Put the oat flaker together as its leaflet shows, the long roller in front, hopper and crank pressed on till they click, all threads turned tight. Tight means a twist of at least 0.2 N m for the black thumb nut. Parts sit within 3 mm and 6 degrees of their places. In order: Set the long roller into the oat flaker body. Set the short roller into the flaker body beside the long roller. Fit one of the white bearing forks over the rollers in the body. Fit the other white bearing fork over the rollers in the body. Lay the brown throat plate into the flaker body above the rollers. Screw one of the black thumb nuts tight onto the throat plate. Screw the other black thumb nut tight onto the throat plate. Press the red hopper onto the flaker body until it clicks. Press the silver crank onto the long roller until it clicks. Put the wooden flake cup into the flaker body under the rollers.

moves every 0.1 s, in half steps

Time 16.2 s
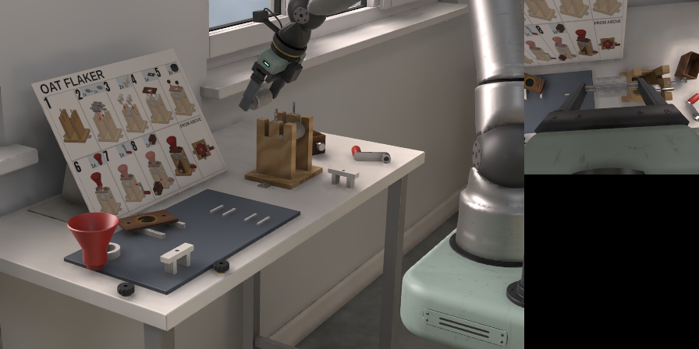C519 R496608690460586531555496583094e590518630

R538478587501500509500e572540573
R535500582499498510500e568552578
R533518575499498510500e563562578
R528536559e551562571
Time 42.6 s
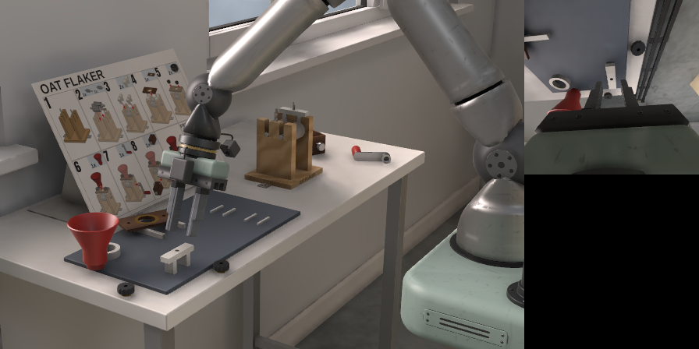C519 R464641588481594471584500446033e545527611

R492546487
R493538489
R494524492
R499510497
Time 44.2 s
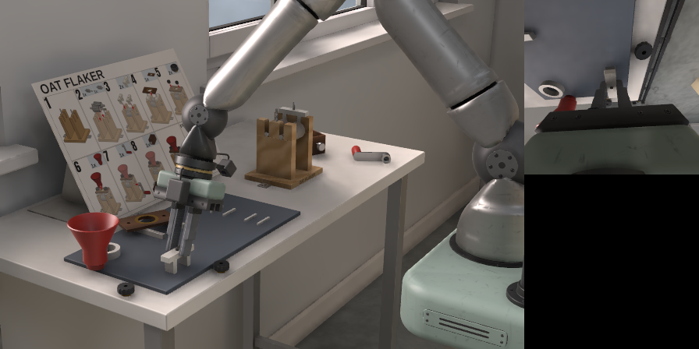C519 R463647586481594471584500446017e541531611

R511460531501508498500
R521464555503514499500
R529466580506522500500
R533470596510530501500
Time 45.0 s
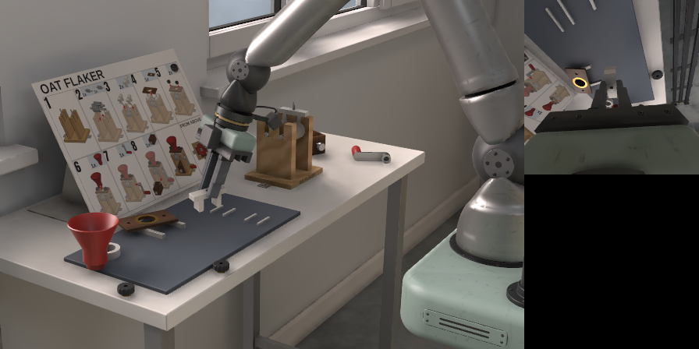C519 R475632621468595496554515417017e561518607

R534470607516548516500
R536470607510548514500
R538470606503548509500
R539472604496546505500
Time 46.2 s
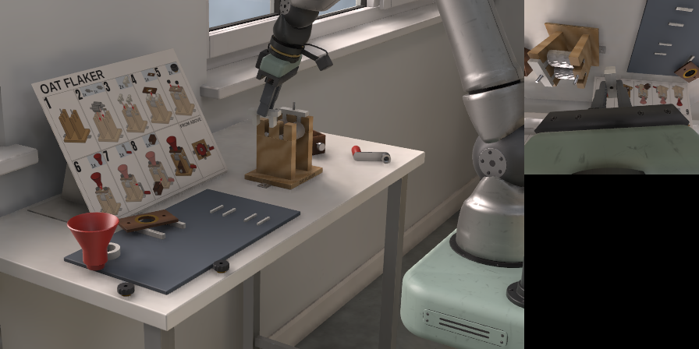C519 R500613689472595515458502409017e568517617

R531482581499524504500
R524492564499516504500
R515508538499510502500
R507518519
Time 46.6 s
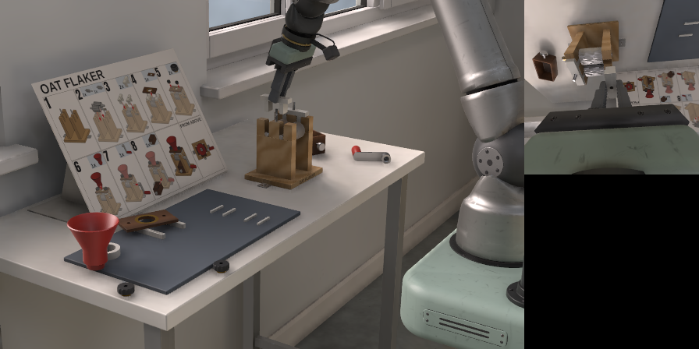C519 R506611703472594518446500416017e568520623

R502516507502502501500
R499508502
R500502500
hold
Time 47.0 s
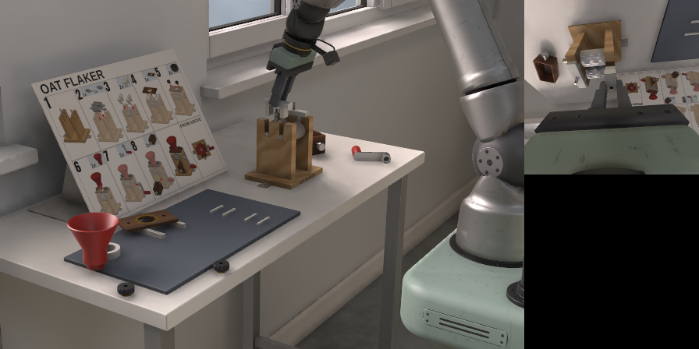C519 R506613704472594519445500416017e567521624

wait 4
R500502500
R500506500
R500510500498498499500e492502500
R500510500
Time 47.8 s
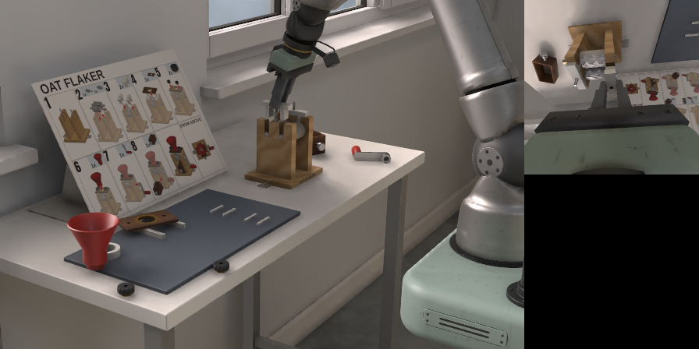C519 R506614704472594519445500416017e566521624

R498510499500500500500
R500510500
R500510500
R500512500
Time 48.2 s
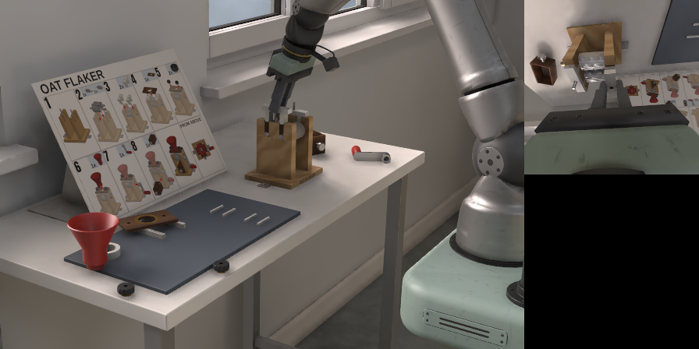C519 R506617704472594518446500416017e566521624

R500512500
R500510500
R500510500
R501510498
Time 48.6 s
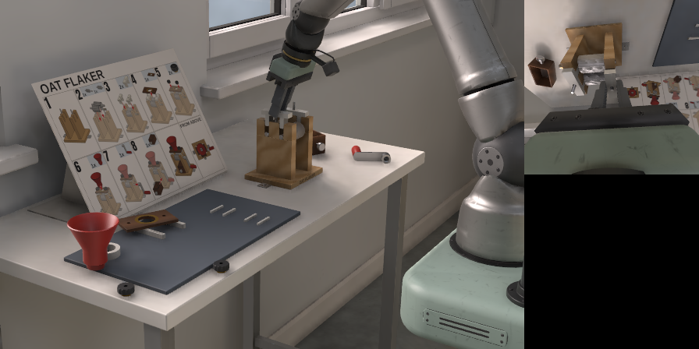C519 R506619704472594518446500416017e565522625

R501510498
R500510500
R500512500
R500508500
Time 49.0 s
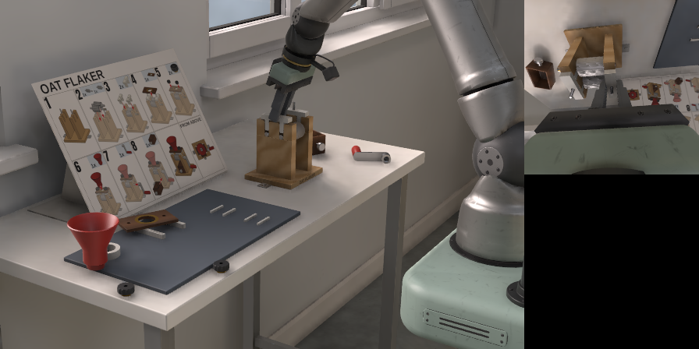C519 R506621704472594518446500416017e565523626

hold
hold
R500502500500500500510
hold
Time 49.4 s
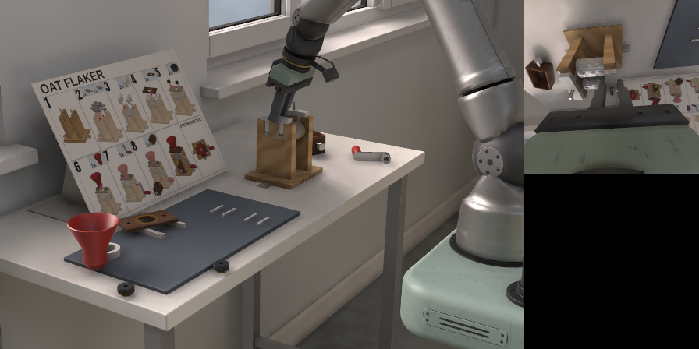C519 R506622704472594518446500416020e565523626

hold
hold
R505486497
R511462493
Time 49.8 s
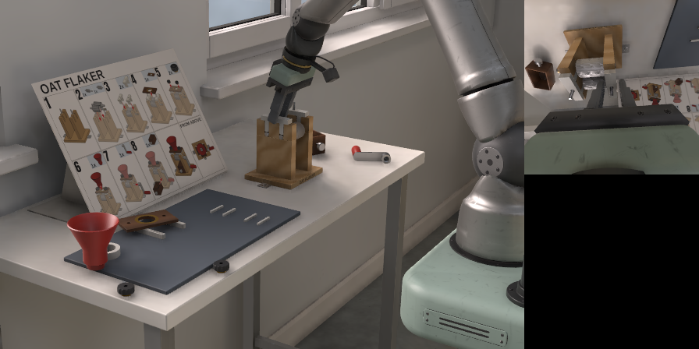C519 R506622704472594518446500416027e565522625

R510444480504492499500
R504444468510478495500
R489456455515468492540
R474476444518462491540
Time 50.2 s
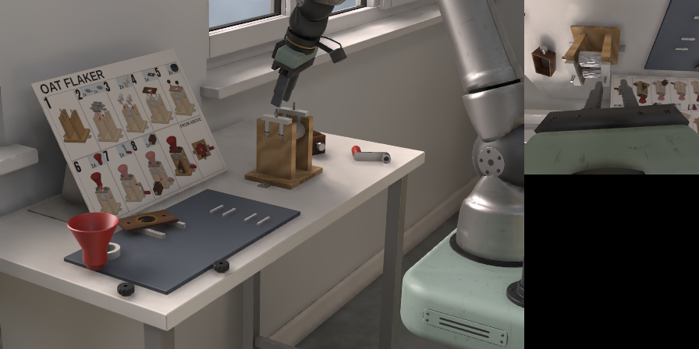C519 R507611698472594520455506411033e570517617

R460494435522454490540
R447508429528444490540
R440518429531438489522
R442524432529436488500
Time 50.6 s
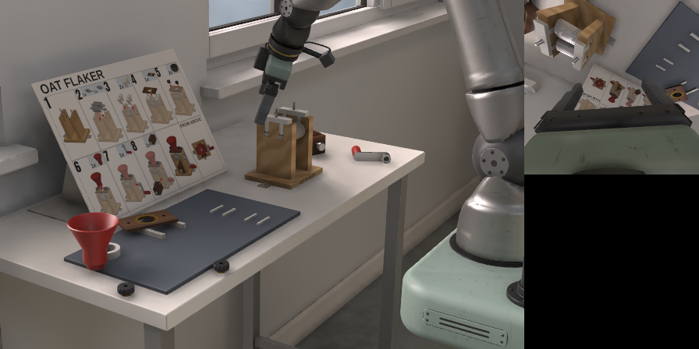C519 R498610684469591527493526404110e571514610

R443528434529434488500
R442530436526434489500
R442530436524434489500
R446530439523434486500
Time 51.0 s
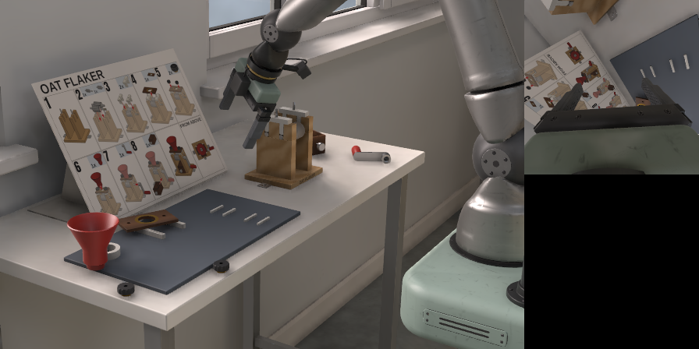C519 R483617667463588529547545424110e568515608

R448530438524434484500
R448530438525436481500
R450530440528438477500
R448530440529440475500
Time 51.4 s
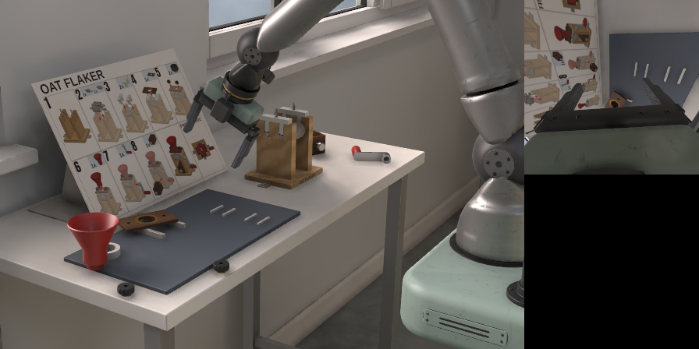C519 R473623655462588527579546460110e560518608

R450532440532442472500
R451530441534444471500
R448530440535446469500
R444532437534446466500
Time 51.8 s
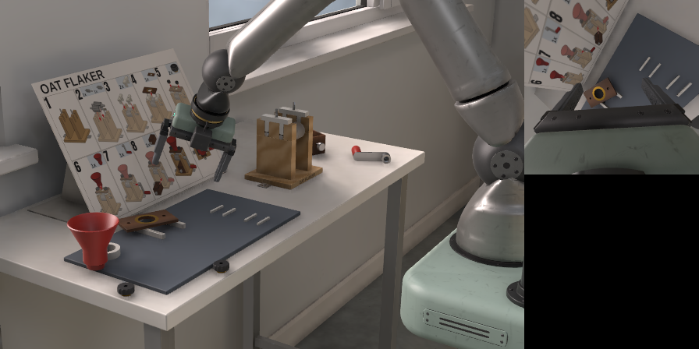C519 R461631640469589534595527516110e548523602

R442536436530450470500
R444538438527454475500
R451538455519466481500
R467536479509482490500
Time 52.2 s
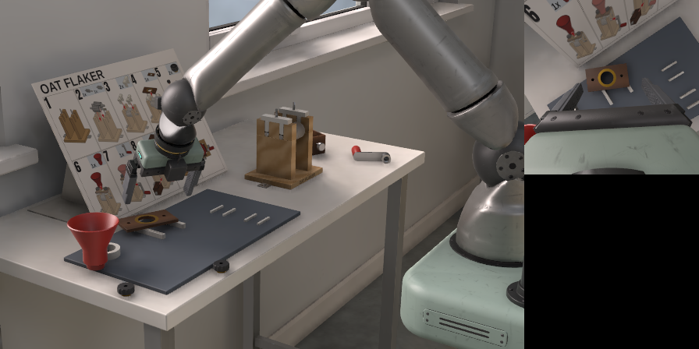C519 R449639628474587542587502550110e535532597

R482528497503492497500
R494514500
R497504501
hold
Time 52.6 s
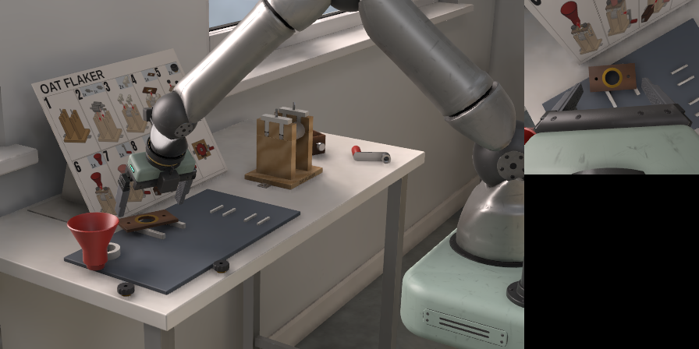C519 R446643627474587542585500553110e532535596

hold
hold
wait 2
R495518509
R492538518501500498500
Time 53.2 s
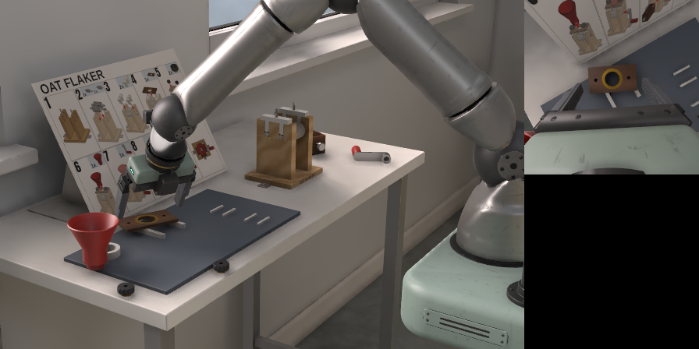C519 R446645629474587542585500553110e531536597

R489544522
R490536518
R493522510
R496510505
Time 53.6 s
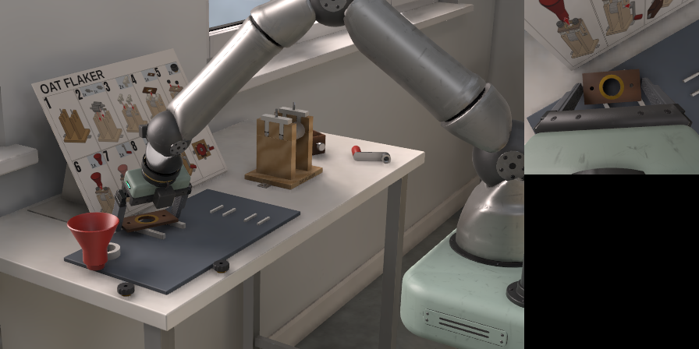C519 R444652632474587543585499553110e526541598

hold
hold
R500500500500500500489
hold
hold
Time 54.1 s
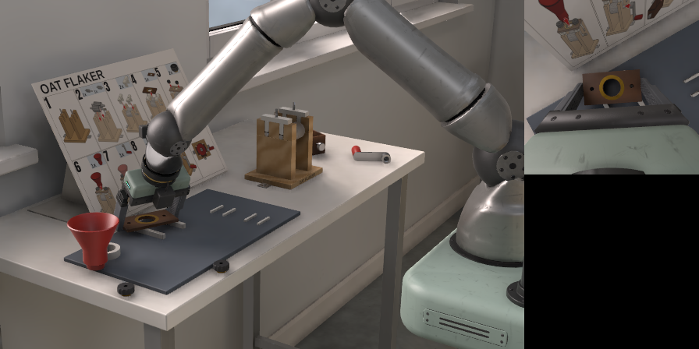C519 R444652632474587543585499553103e526541599

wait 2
R501500498500500500495
hold
R500500500
hold
R502498501
R502484501
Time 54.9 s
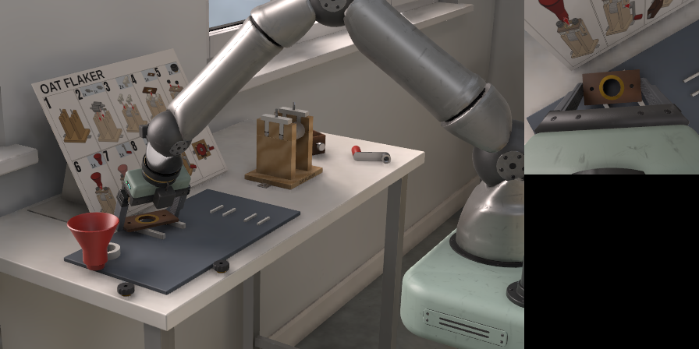C519 R444652632474587543585499553103e526541598

R505466506
R518452522498498499500
R535444542497496501500
R547440559494492505500
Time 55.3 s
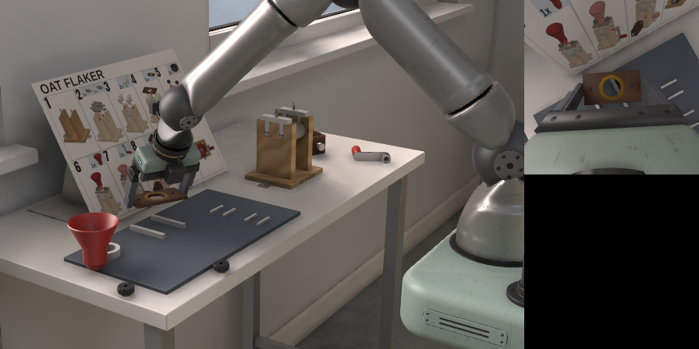C519 R448642637473587542584500554103e533534602

R553440565492488506500
R558442570491486508500
R558442568491484510500
R558442568493484508500
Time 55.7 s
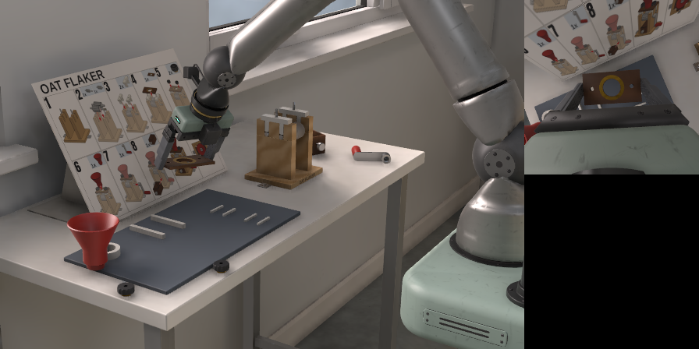C519 R460629652464587533578508562103e551524613

R559442573496484505500
R559444573502486501500
R561446573505488497500
R562448576508488494500
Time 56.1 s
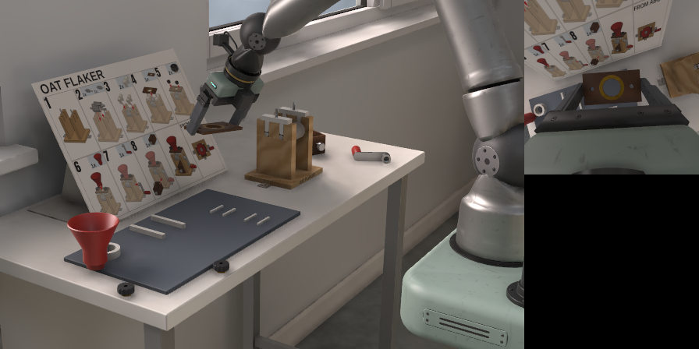C519 R473617667460587529570509570103e568519620

R565452579511490491500
R567460580511490491500e542490505
R569468582509488492500e545496516
R569480582504488495500e555506540
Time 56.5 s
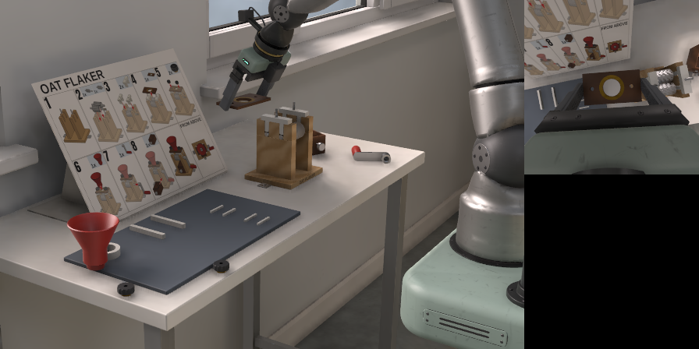C519 R490607687462587532563499577103e579517623

R567492582501490498500e566516558
R567504582500490500500e579530575
R567514580499488502500e593548590
R561520572499490502500e592558587
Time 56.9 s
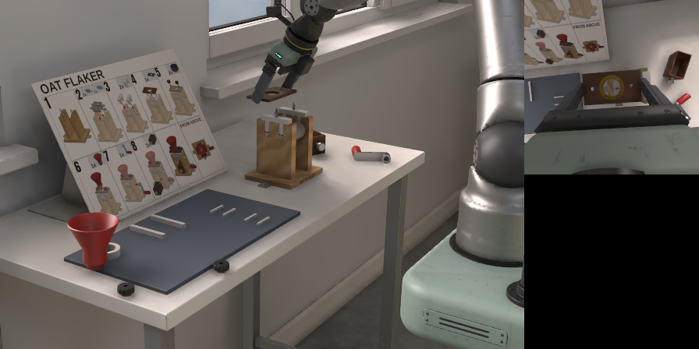C519 R504609705460587528557499583103e596523639

R550520560499494502500e576558572
R530526537e549546551
R514530517e527532534
R503520505500500500500e513520519
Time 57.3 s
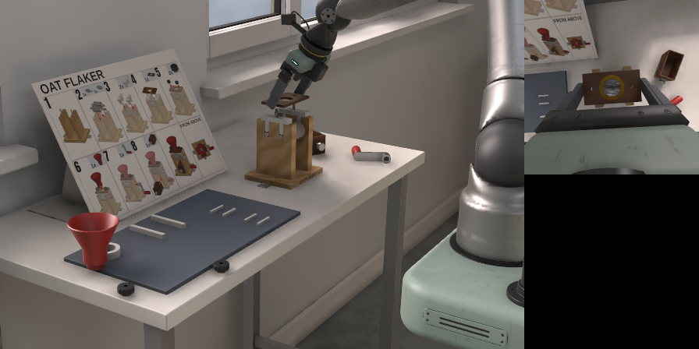C519 R510614712459587527555500584103e608534651

R501508503e507512511
R500502500
hold
hold
hold
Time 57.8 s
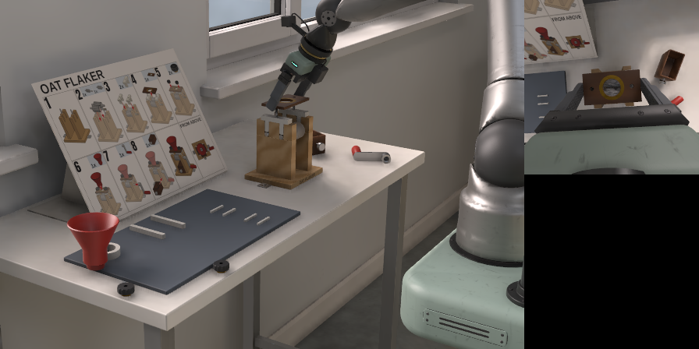C519 R510615712459587527555500584103e609535653

hold
R500502500
Re506508506
R500504500500498500500
R500508500e507512511
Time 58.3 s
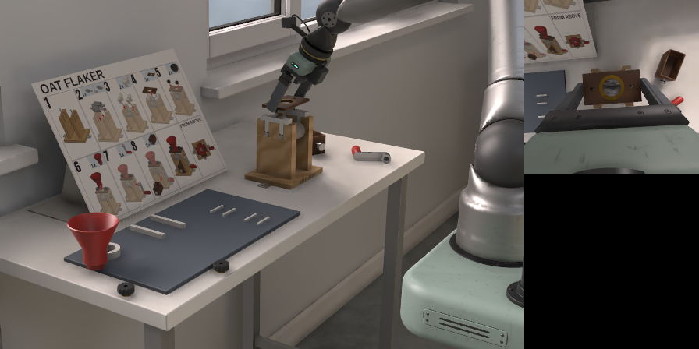C519 R510615712458587527554500584103e610536654

R498508499e505510510
R500510500e502506507
R500510500e499504502
R500510500e499504502
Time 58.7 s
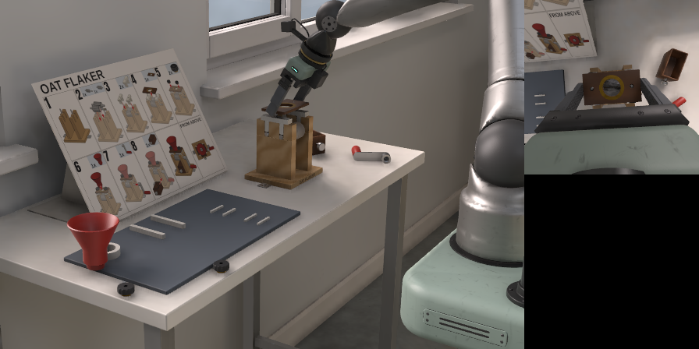C519 R510618712458587527554500584103e610538655

R500510500
R500510500
R498510499
R500508500
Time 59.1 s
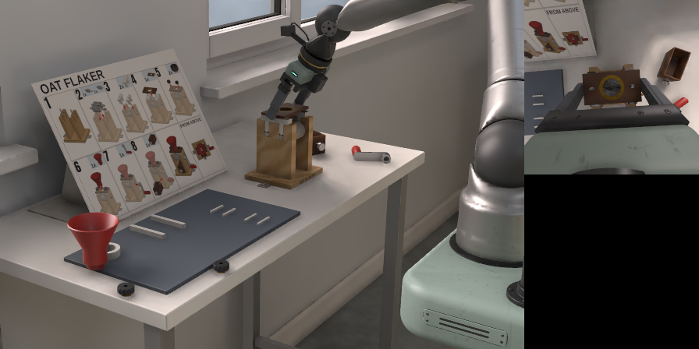C519 R510620712458587527554500584103e610539656

R500506500
hold
hold
hold
R500500500500500500510
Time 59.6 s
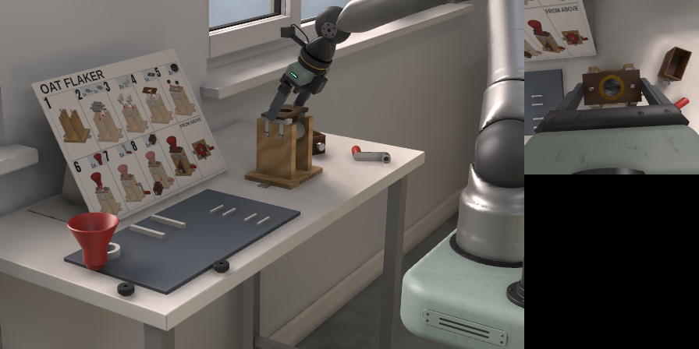C519 R510620712458587527554500584103e610539656

hold
hold
hold
R506490495
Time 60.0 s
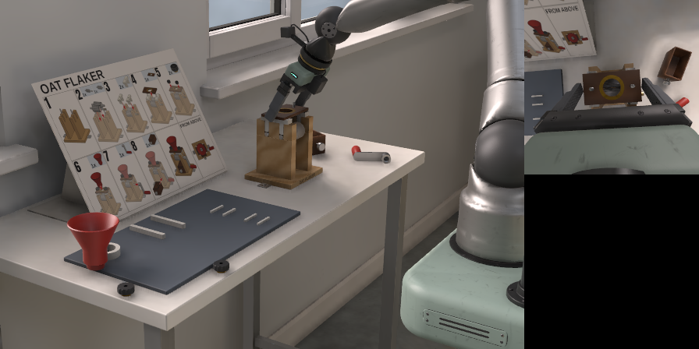C519 R510620712458587527554500584110e610539656

R516470488
R518458474e526482477
R515460459497502497500e527486479
R506472441495502494460e513476473
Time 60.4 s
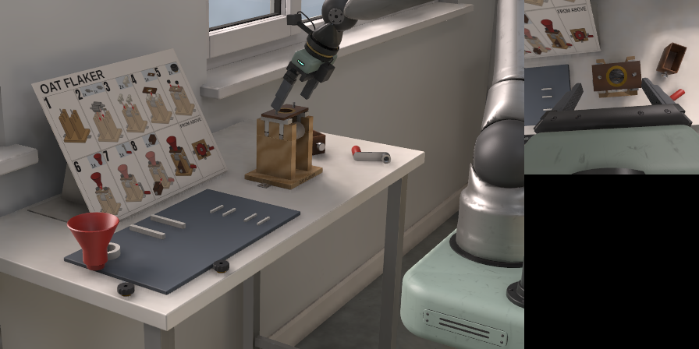C519 R513612705460588526555500584110e615535652

R497484422496504492460e494462460
R486498405498504493460
R478512397499504491466
R471520392498504493500
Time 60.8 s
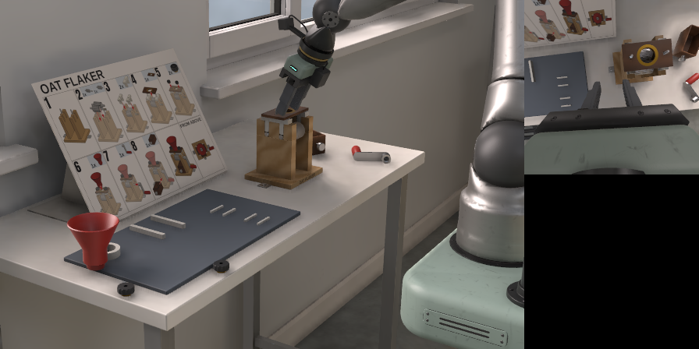C519 R510612684466590527557498582040e610526642

R466526393497504495500
R466528395496504499500
R464530394495504503500
R464530394494504505500
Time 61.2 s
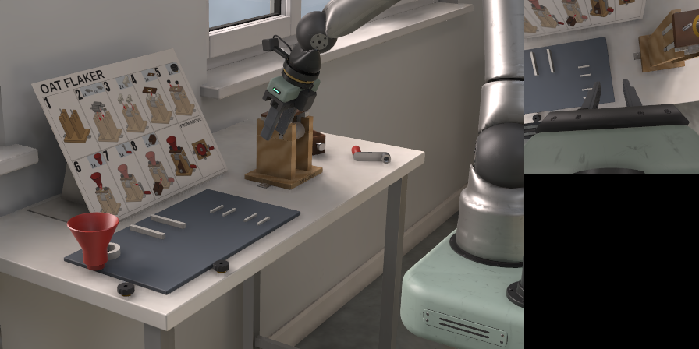C519 R503618663467591526560499580040e599519632

R462530394492504506500
R463530392487502502500
R466532393484502497500
R466532393482504490500
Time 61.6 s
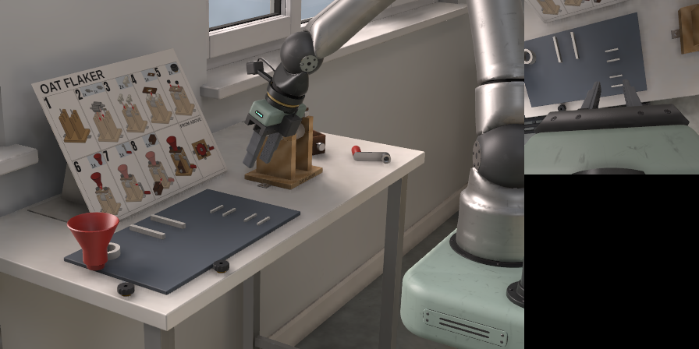C519 R495625639466592519562507578040e588517627

R469532392482504484500
R471532392482504478500
R471532390484504472500
R469532390486504472500
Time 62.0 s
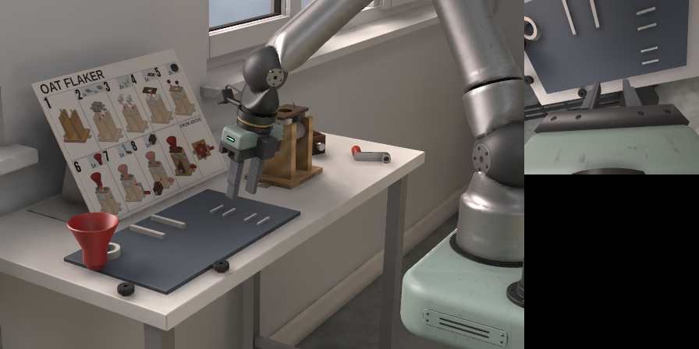C519 R489632615482598507566506575040e571523631

R471532392489502476500e401548509
R473532399492502479500e406546498
R473532412494504486500e418540487
R479532433496502492500
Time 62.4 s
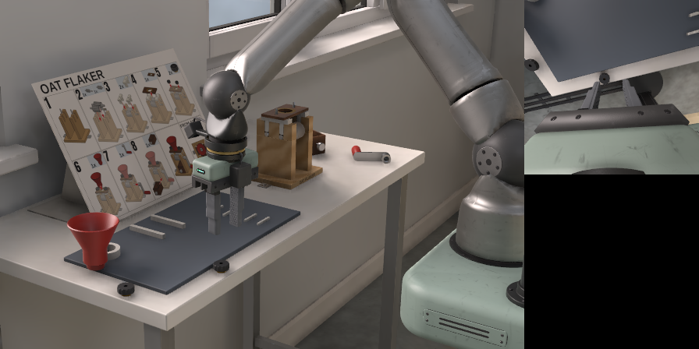C519 R482640591499600501568500573040e551533631

R489534463
R495528484498500499500
R498514493
R500504500
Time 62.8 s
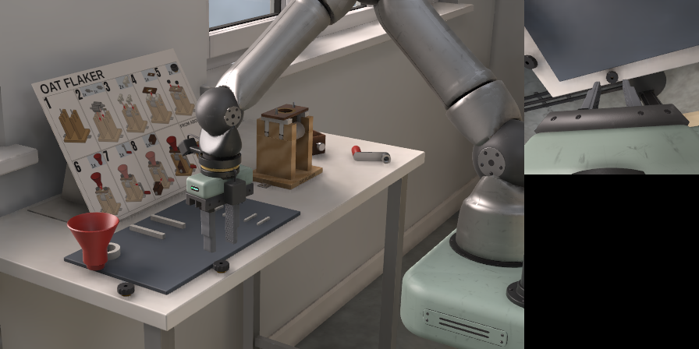C519 R481645588500600500568500573040e544537630

hold
hold
hold
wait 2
R500522500
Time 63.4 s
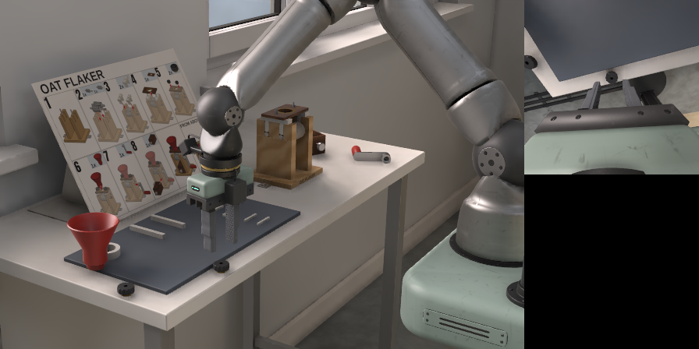C519 R481645588500600500568500573040e545536630

R500542500
R500548500
R503542499
R503526499
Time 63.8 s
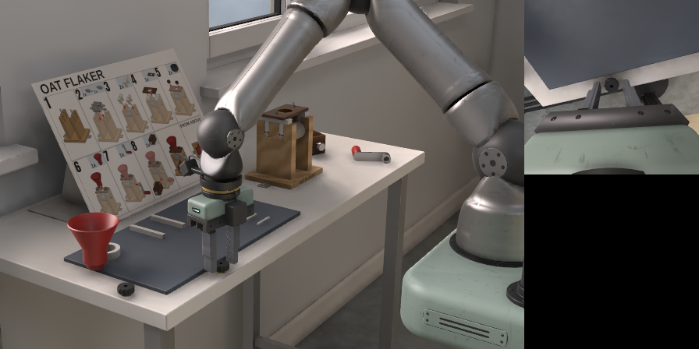C519 R481655588500600500568500573040e540541630

R500512500
hold
hold
R500498500500500500483
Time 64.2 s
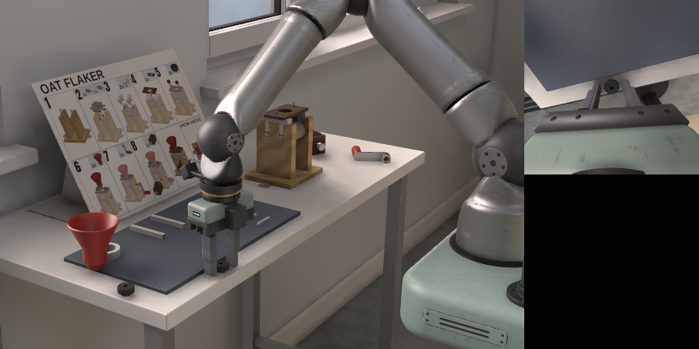C519 R481656588500600500568500573038e539541630

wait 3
R500500500500500500496
hold
hold
R501482503
R501464509
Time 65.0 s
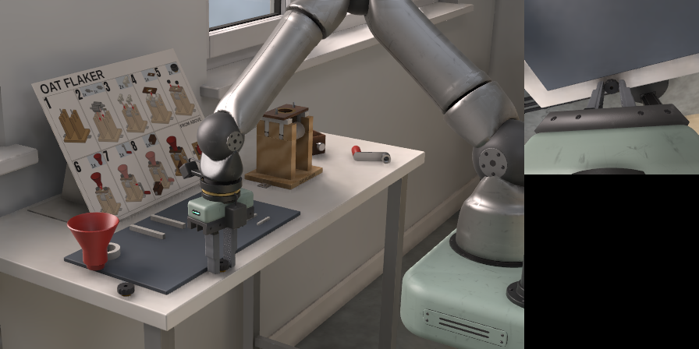C519 R481655588500600500568500573027e540540630

R506452527502502501500
R508450547501506503500
R515452572500508506500
R518458591501510511500
